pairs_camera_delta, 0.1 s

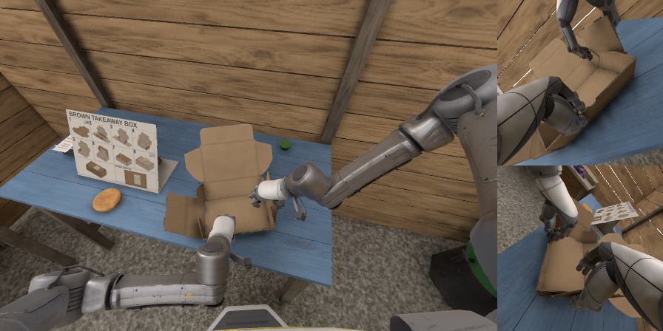R 67 141 722, 9 53 84, -96 -18 21, 53, tips 13 16 134, 25 85 135, 6 85 135, -11 86 131. L -68 242 719, -4 51 86, -8 85 -52, 0, tips 17 -42 133, 25 -57 134, 6 -54 134, -12 -49 130. Base. Camera 765, 0 -65 -76

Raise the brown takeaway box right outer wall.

R: position x=+16 y=-28 z=-22 rotation rx=-5.0 ry=-0.7 rz=+0.6 grip=-1 thumb thumb_x=+0 thumb_y=+1 thumb_z=+0 middle middle_x=+0 middle_y=+0 middle_z=+0 | L: position x=-2 y=+4 z=+5 rotation rx=-0.7 ry=+0.0 rz=+0.2 grip=+1 thumb thumb_x=+0 thumb_y=-38 thumb_z=-21 index index_x=-4 index_y=+21 index_z=-12 middle middle_x=+0 middle_y=+14 middle_z=-8 ring ring_x=+0 ring_y=+0 ring_z=+0 | base forward=+0 left=+0 turn_left=+0.0
